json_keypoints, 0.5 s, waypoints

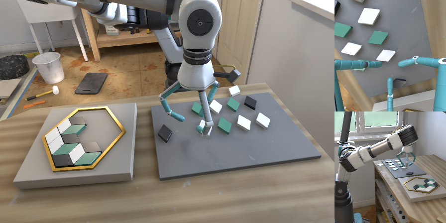R 543 -9 27, -1 -1 -100, 68 -73 0, 48, tips 0 -31 168, 26 15 168, -27 15 169. Base. Camera 994 -83 458, -77 1 -63, 5 100 -5
{"arm": {"points": [544.1, -8.0, 146.5, 520.0, 15.5, 26.3, 566.6, -34.4, 26.7], "thumb": [0.0, -30.6, 168.2], "index": [26.3, 15.0, 168.4], "middle": [-26.6, 15.3, 168.5]}, "base": [0.0, 0.0, 0.000]}

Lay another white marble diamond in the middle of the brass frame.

{"arm": {"points": [547.1, 24.5, 133.4, 527.3, 51.6, 13.2, 567.3, -4.2, 13.6], "thumb": [0.0, -30.6, 168.1], "index": [26.2, 14.6, 167.9], "middle": [-26.4, 15.1, 168.4]}, "base": [0.0, -0.1, 0.000]}
